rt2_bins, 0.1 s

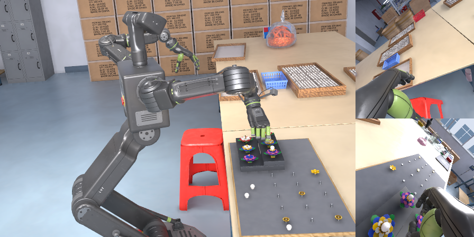R 448 -251 100, 0 0 -100, -2 -100 0, 19, tips 16 23 106, 17 71 108, 6 43 74, -10 40 66, -21 39 59. L 314 456 254, 0 0 -100, -100 0 0, 96, tips 15 12 123, 21 -106 124, 4 -106 125, -13 -107 122, -28 -104 102. Base. Camera -153 -1725 815, 17 92 -35, 97 -21 -9

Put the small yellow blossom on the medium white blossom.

0 138 113 128 128 129 130 203 128 128 128 128 128 128 128 128 128 128 128 128 128 128 128 128 128 128 128 128 128 0 128 128 128 128 128 128 128 128 128 128 128 128 128 128 128 128 128 128
